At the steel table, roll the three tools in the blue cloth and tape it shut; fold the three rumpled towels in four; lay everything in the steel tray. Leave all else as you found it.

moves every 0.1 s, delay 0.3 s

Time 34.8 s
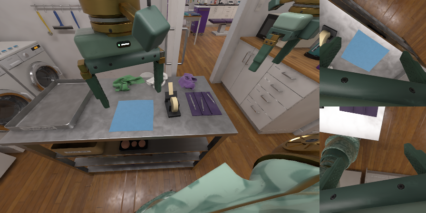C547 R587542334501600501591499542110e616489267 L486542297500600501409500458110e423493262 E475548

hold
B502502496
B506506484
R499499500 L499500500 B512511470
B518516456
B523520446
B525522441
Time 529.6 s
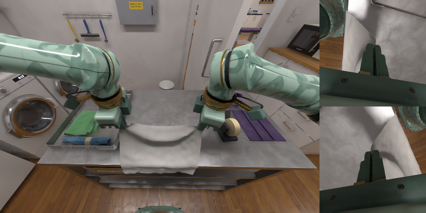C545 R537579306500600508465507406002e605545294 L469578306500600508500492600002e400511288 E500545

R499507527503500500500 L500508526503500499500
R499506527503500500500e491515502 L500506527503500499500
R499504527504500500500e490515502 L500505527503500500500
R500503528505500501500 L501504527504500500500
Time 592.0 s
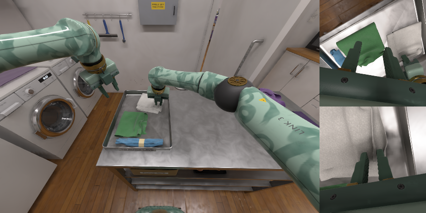C545 R500613368500598521599502490017e550545306 L449571343500597524565482574041e392524287 E500545

R501503500
R500501500
hold
hold
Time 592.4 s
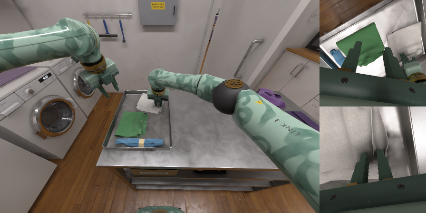C545 R500616368500598521599503490017e549547306 L449571343500597524565482574041e392524287 E500545

hold
R500500500
hold
R500501499
R501501499500500499500
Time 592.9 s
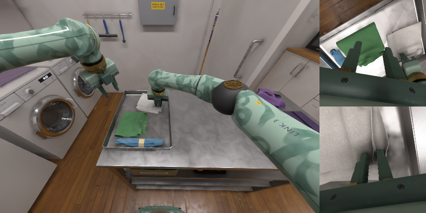C545 R499616368500598521599503490017e549547306 L449571343500597524565482574041e392524287 E500545

hold
hold
R500499500500500500492
R500499500500500500492
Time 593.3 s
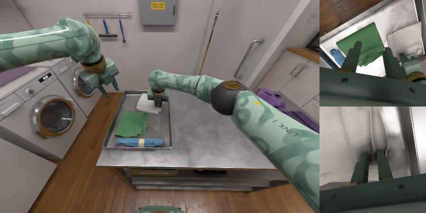C545 R500617368500598521599502490017e549548306 L449571343500597524565482574041e392524287 E500545

R500500499500500500492
hold
hold
R500499500500500500495
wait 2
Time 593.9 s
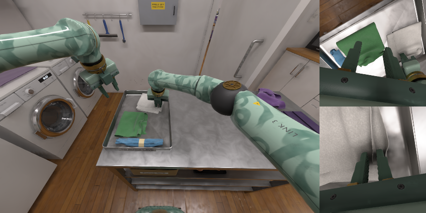C545 R500617368501598521599502490007e548548306 L449571343500597524565482574041e392524287 E500545

hold
hold
R501501499
R501500498
R501497497
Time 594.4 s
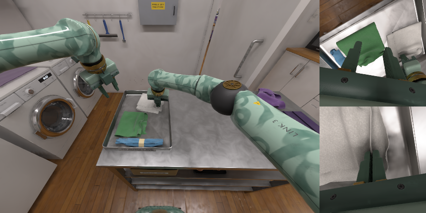C545 R499616369500598521599502490003e548547306 L449571343500597524565482574041e392524287 E500545

R501495496500500500500
R501496495
R501497494500501501500
R502498492499502501500
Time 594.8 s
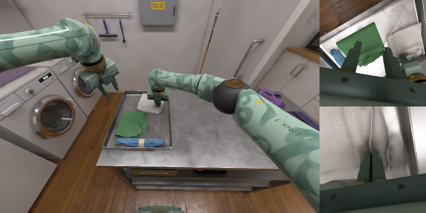C545 R500615368500598521599502490002e549547306 L449571343500597524565482574041e392524287 E500545

R502500491
R501500492499501500500
R501500493499501500500
R501500494
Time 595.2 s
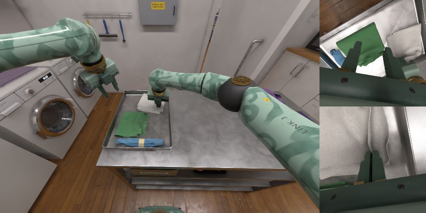C545 R500614365500598520599503488002e553545306 L449571343500597524565482574041e392524287 E500545

R501500495500501500500
hold
hold
hold
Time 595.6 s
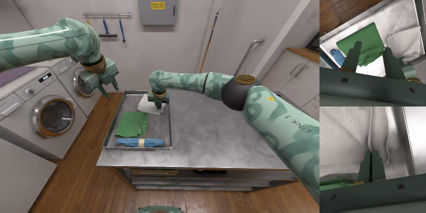C545 R501615362500598520599503487002e555544307 L449571343500597524565482574041e392524287 E500545

R499501500
R499503500499500500500
R499504499
R500504499
R500503499500500501500
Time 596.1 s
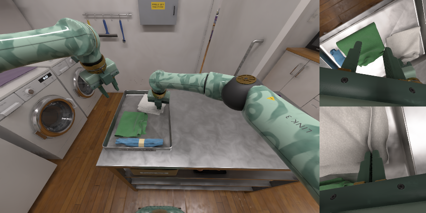C545 R500615362500598520599503486002e555544307 L449571343500597524565482574041e392524287 E500545

hold
R500500500
hold
hold
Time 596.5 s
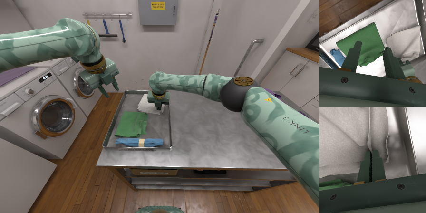C545 R500617362500598519599503486002e555545307 L449571343500597524565482574041e392524287 E500545

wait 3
R500501500
R499501502500498500500
R498500504500496500500
R497500505500496500500
R497500505500496500500
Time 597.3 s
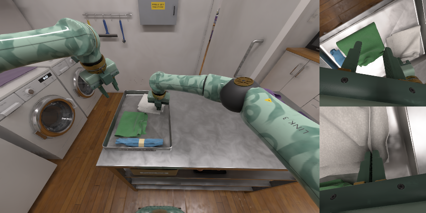C545 R500617362499598519599503487002e555546307 L449571343500597524565482574041e392524287 E500545

R498500505500496500500
R498500505500496500500
R497500506501496500500
R497501506501496500500
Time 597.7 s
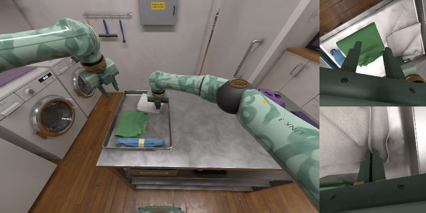C545 R499617364498598518600503493002e553547306 L449571343500597524565482574041e392524287 E500545

R497501505500496500500
R497500504500496500500
R499500503
hold
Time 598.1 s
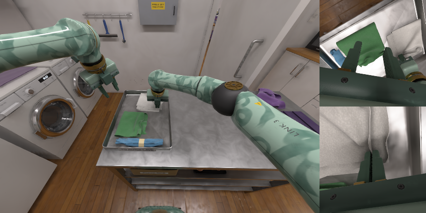C545 R498617367497598518600503499002e549548306 L449571343500597524565482574041e392524287 E500545

hold
hold
R500499500500500500510
R501497499500500499511
R501493499500500498500
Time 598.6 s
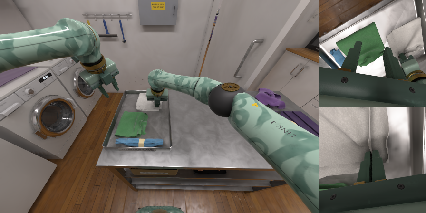C545 R497617368497598518600503502002e547549305 L449571343500597524565482574041e392524287 E500545

R502489498500501498500
R502485497
R504482496501499499505
R508480494501495499500
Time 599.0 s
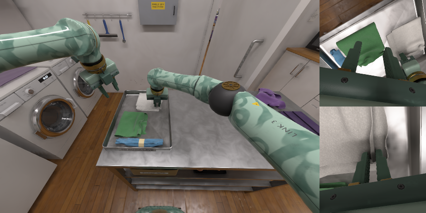C545 R498615368499598518600501501013e547548305 L449571343500597524565482574041e392524287 E500545

R512479492501491498503
R516479490501487497500
R519478488501484496503
R521477487501482496500
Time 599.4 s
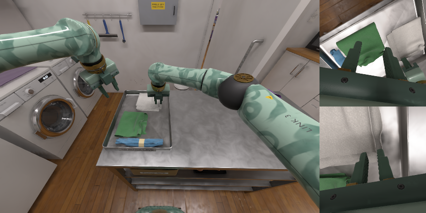C545 R500607366500598520600499506021e553543306 L449571343500597524565482574041e392524287 E500545

R521477487501482496504
R521478487501482496500
R521478487501482496500
R523479486501482495500e528484493
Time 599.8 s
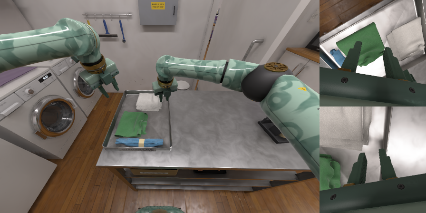C545 R508597361500597522595493530028e566537307 L449571343500597524565482574041e392524287 E500545

R524481485500482495504
R526483483500481495500
R528486482500482496500
R529488481499482496500
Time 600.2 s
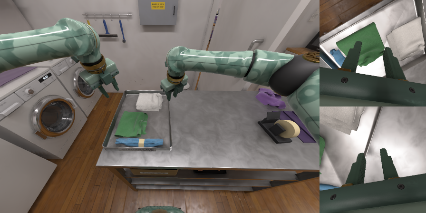C545 R518588355500597525583486554032e579530305 L449571343500597524565482574041e392524287 E500545

R530487481499482495504
R530487481499482495500
R529488481499482495500
R530488481500482495500
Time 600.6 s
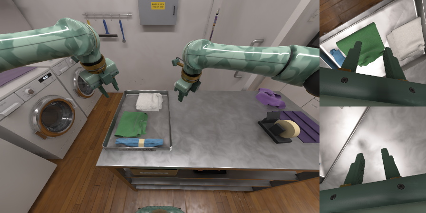C545 R530582348499597525564481575036e593527300 L449571343500597524565482574041e392524287 E500545

R530488481500482495504
R528488482499483495500
R526489483499484496500
R519492488500488497500
